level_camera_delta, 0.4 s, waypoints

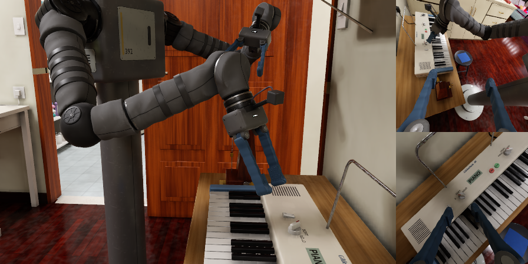R 149 259 638, 35 89 -29, -64 0 -77, 47. L 126 40 1041, -44 65 -62, -88 -16 46, 124. Camera 418, 0 23 97, 100 0 0

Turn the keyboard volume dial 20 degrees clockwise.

R474478522500501501500 L500500500500500500500
